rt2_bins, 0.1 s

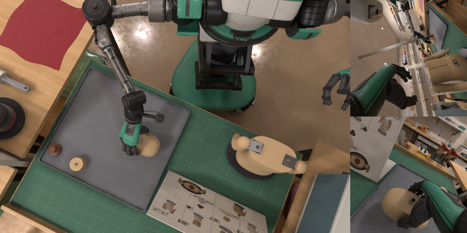R 520 -366 81, 8 19 -98, 92 -40 0, 80, tips 16 0 125, 21 94 125, 4 95 125, -13 95 121, -27 91 109. L 410 258 334, 92 -26 -28, 18 95 -26, 46, tips 15 -17 125, 24 -77 126, 6 -78 125, -10 -40 66, -21 -39 60. Base. Camera 642 -234 1187, -20 0 -98, -3 100 0

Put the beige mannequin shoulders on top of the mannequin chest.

0 127 140 140 128 129 129 82 127 128 127 128 128 128 128 128 128 128 128 128 128 128 128 128 128 128 128 128 128 133 128 128 128 128 128 128 128 128 128 128 128 128 128 128 128 128 128 128
